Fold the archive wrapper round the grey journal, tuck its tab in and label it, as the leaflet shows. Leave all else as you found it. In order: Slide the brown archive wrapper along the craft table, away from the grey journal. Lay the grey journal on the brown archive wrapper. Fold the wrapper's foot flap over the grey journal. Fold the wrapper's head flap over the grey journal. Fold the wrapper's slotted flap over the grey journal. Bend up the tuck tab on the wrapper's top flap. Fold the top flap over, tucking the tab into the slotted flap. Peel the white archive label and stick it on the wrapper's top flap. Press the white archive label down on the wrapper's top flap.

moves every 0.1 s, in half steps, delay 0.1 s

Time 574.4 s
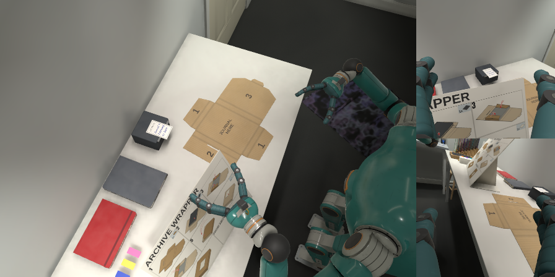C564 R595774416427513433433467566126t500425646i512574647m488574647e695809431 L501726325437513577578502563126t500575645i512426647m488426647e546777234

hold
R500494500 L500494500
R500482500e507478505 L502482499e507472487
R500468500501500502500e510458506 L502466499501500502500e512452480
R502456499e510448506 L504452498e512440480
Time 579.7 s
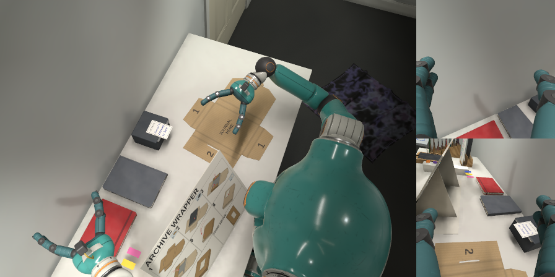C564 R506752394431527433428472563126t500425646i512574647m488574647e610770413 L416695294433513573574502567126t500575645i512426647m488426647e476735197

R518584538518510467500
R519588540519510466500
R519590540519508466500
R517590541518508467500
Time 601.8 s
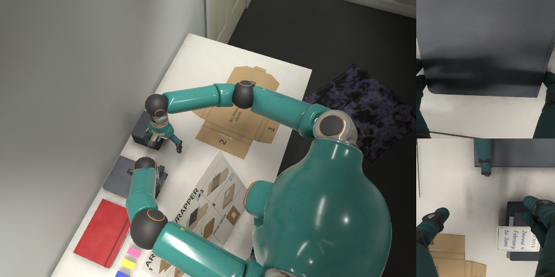C564 R454779379496599487405501533098t500442646i512557647m488557647e527737406 L442808346493600502538500593126t500584640i512414639m488416640e462703289

Lt500499500i500500501m500500501
Lt500507496m500495498
Lt500509495i500495498
L502502499t500506497i500498499
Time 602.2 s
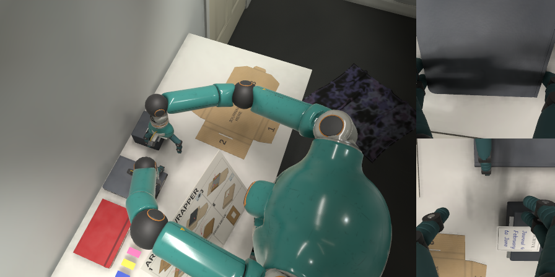C564 R454779379496599487405501533098t500442646i512557647m488557647e527737406 L442808346493600502538500593126t500584640i512415640m488416641e462703289

L514500498500496500500t500502500
L526500494500494500500t500499501m500500499e506480508
L535500494500492500500i500501500m500501500
L539500495500492500500
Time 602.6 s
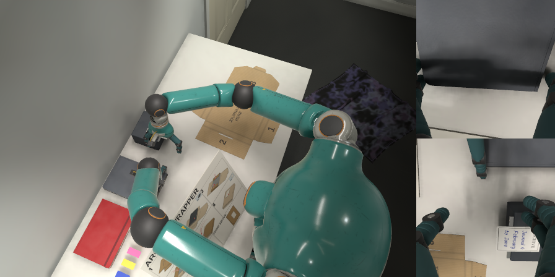C564 R454779379496599487405501533098t500442646i512557647m488557647e527737406 L445808345493600502535500594126t500587639i512414640m488415640e462701289

L541500494500492500500
L540500492500492500500i500501501
L540500492500492500500
L537500494500492500500
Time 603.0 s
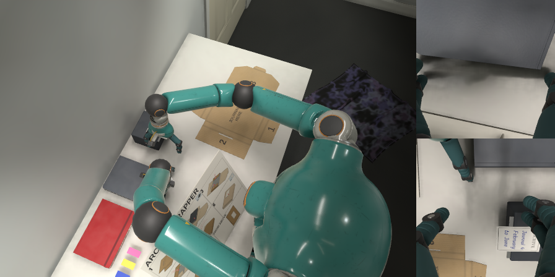C564 R454779379496599487405501533098t500442646i512557647m488557647e527737406 L454808344493600502529500596126t500586639i512415640m488415640e464696291

L534502493499492498500
L529500495499492498500
L516500497
hold
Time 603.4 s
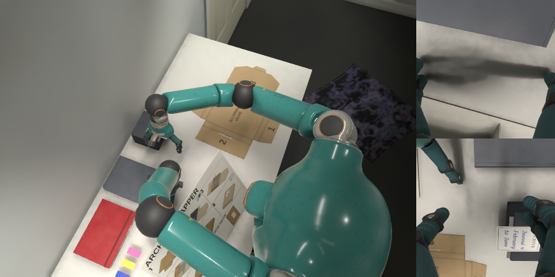C564 R454779379496599487405501533098t500442646i512557647m488557647e527737406 L461808343493600501523500597126t500586639i512415640m488415640e466692294

hold
hold
L481498498500508500500t500503498i500497498m500497498
L463494496500518500500t500504497i500496497m500495497
L454494497500520500500t500504497i500496497
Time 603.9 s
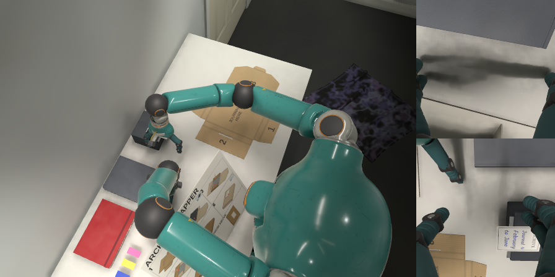C564 R454779379496599487405501533098t500442646i512557647m488557647e527737406 L459807342493600501527500596126t500587638i512414639m488414639e466692293

L454496502500518500500t500503498m500497498
L453500509500512500500
L454500515
L457502516
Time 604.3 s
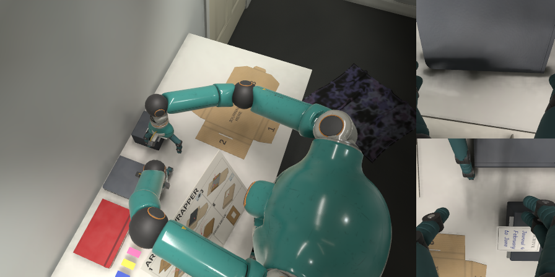C564 R454779379496599487405501533098t500442646i512557647m488557647e527737406 L448807343494600502538500593126t500591635i512411637m488410637e462697288

L466502516t500499500
L480502509
hold
hold
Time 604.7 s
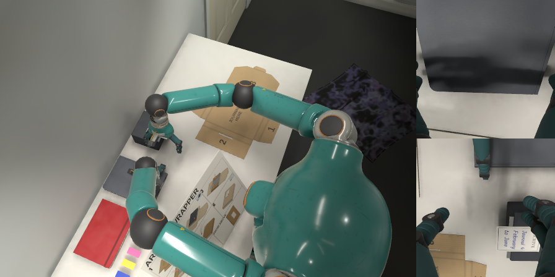C564 R454779379496599487405501533098t500442646i512557647m488557647e527737406 L442807346494600502538500593126t500590636i512411637m488410637e462702289

Lt500498502i500505503m500505503
Lt500490507i500513508m500513508
Lt500490507i500512508m500512508
Lt500489507i500511507m500511507
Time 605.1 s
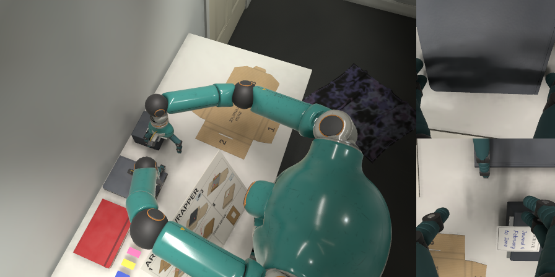C564 R454779379496599487405501533098t500442646i512557647m488557647e527737406 L442807346494600502538500593126t500585639i512418641m488417641e462702289

Lt500499501i500501500m500500499
Lt500490503i500508502m500507502
Lt500479507i500516505m500516505
Lt500474508i500521507m500520507
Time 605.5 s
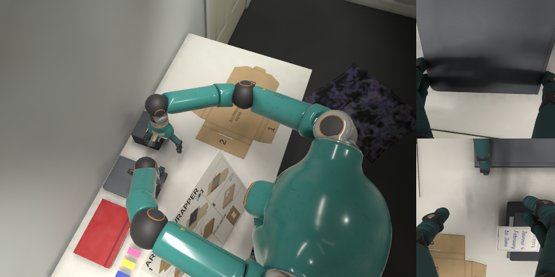C564 R454779379496599487405501533098t500442646i512557647m488557647e527737406 L442807346493600502538500593126t500580642i512421643m488421643e462702289

hold
Lt500473508i500523507m500522507
Li500522507
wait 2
L513502498500496500500
L527504496500492500500
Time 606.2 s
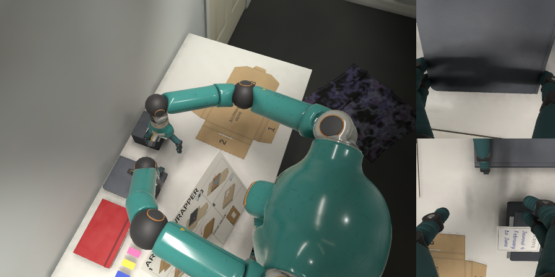C564 R454779379496599487405501533098t500442646i512557647m488557647e527737406 L443807346494600503538500593126t500579643i512422644m488422643e462702288

L537504494500492500500
L542504491498492501500e511476515
L544504490498492501500e512476516
L545504492499492498500e511478515
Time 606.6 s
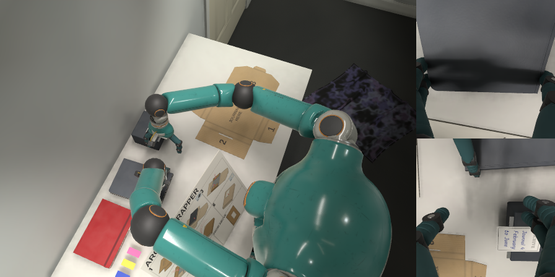C564 R454779379496599487405501533098t500442646i512557647m488557647e527737406 L450807345493600503532500595126t500579643i512422644m488422643e463697290

L542504491499492498500e513482514
L540504492497492499500e514484515
L539504493498492501500e514486515
L534506493498492501500e511490515
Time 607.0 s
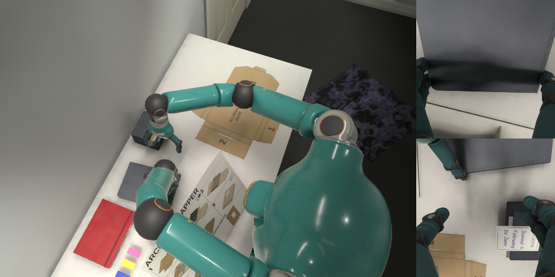C564 R454779379496599487405501533098t500442646i512557647m488557647e527737406 L458807343493600502526500597126t500580643i512422644m488422644e466692292

L522504494e507494510
Le503500505
L504504498499500498500
hold
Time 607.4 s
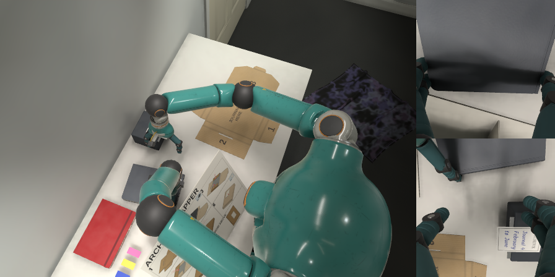C564 R454779379496599487405501533098t500442646i512557647m488557647e527737406 L462807343493600502523500597126t500580643i512422644m488422644e467691294

hold
L500500500500500500500
hold
hold
hold
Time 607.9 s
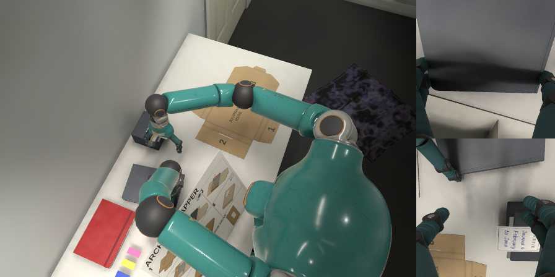C564 R454779379496599487405501533098t500442646i512557647m488557647e527737406 L461806343493600503523499597126t500579643i512422644m488422644e467691293

L500500500500500500500
hold
Lt500474507i500522507m500522507
hold
Lt500476507m500520506
Lt500488505i500510504m500509504
Lt500499500i500499500m500499500
Lt500501500i500498499m500498499
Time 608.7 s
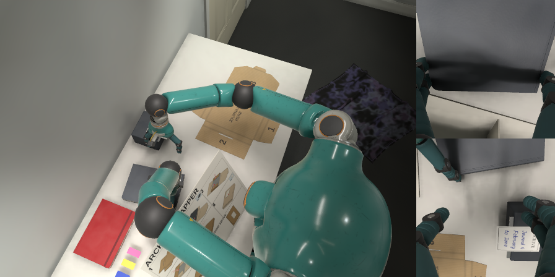C564 R454779379496599487405501533098t500442646i512557647m488557647e527737406 L461806343493600503522498597126t500580642i512422644m488422644e467690293

Lt500502499i500497498m500497498
Lt500503498i500497497m500497497
Lt500506495i500494496m500494496
Lt500505497i500495497
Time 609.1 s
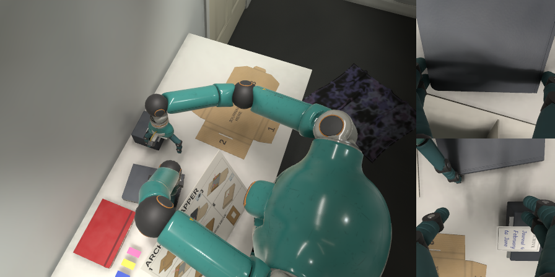C564 R454779379496599487405501533098t500442646i512557647m488557647e527737406 L462806343493600503523499597126t500583641i512419642m488419641e467691293

Lt500502499i500498500m500498500
Lt500501500i500499500m500499500
L502502499498500501500i500499500
L504494498i500499499
L502480499
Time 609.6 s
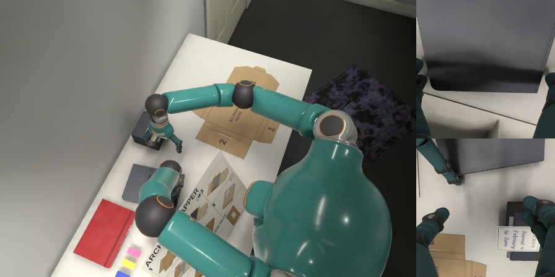C564 R454779379496599487405501533098t500442646i512557647m488557647e527737406 L462807343493600502523500597126t500587638i512415640m488415640e467691294

L500470500
L500468500
L500476500
hold
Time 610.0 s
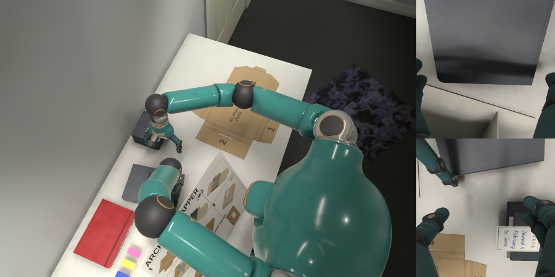C564 R454779379496599487405501533098t500442646i512557647m488557647e527737406 L462801343493600502523500597126t500588638i512414639m488415640e467686292

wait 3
Lt500499500i500501500
Lt500496502i500504502m500503502
L500500500t500492505i500508505m500508505
Lt500490506i500510506m500510506
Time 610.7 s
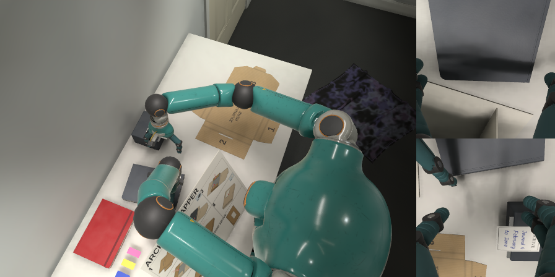C564 R454779379496599487405501533098t500442646i512557647m488557647e527737406 L462800343493600502523500597126t500585639i512416640m488416641e467686292

Lt500491505i500509505m500509505
hold
hold
Li500501501
